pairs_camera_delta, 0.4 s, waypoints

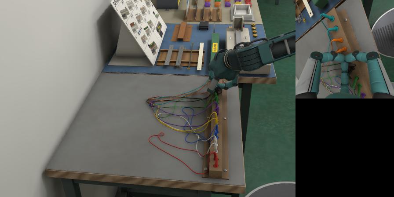R 232 -37 1227, -12 57 81, 39 78 -49, 2, tips 0 -9 135, 8 5 134, -9 5 134. Base. Camera 677, -6 -84 -54

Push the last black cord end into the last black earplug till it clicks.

position x=+5 y=+8 z=-7 rotation rx=-0.1 ry=+0.2 rz=-0.3 grip=-2 thumb thumb_x=+0 thumb_y=+4 thumb_z=-2 index index_x=-5 index_y=-3 index_z=-2 middle middle_x=+7 middle_y=-4 middle_z=-3 | base forward=+0 left=+0 turn_left=+0.0
